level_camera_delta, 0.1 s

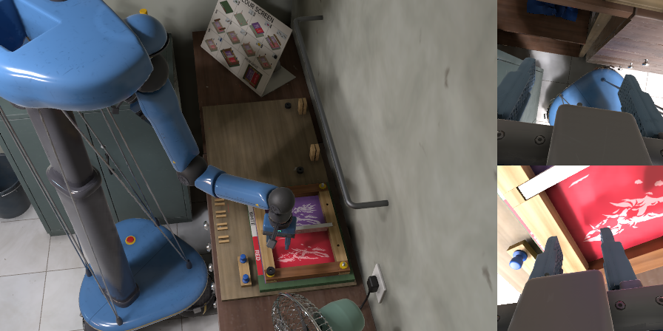R 89 1457 883, 0 100 -1, 99 0 -13, 44. L -331 1421 1401, 56 82 7, 12 1 -99, 94. Base. Camera 1547, 0 77 63, 100 0 0

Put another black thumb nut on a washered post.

R513501551501500500500 L500500500500500500500 B500500500
